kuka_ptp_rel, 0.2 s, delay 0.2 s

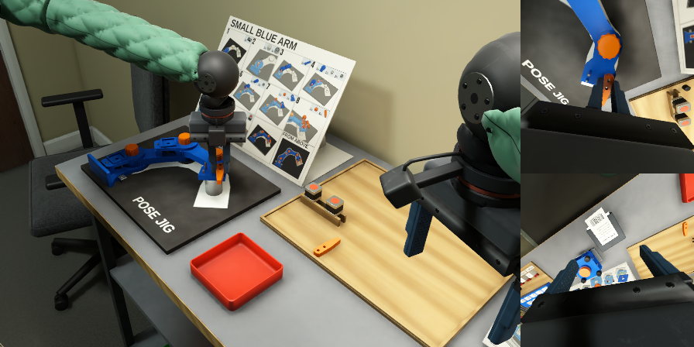R joints 111 71 -86 131 -69 103 -99, 526 -331 299, 0 0 -100, 32 95 0, 110. L joints 110 52 -115 119 96 -76 -69, 672 232 85, 0 0 -100, 74 -67 0, 15. Torso joints 608. Base. Camera 160 -435 663, 56 59 -58, 73 -68 1

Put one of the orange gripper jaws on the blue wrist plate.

L: PTP_REL {A1 0.08, A2 -0.01, A3 0.07, A4 -0.05, A5 0.14, A6 -0.11, A7 -0.06}
L: GRIP(0.0)
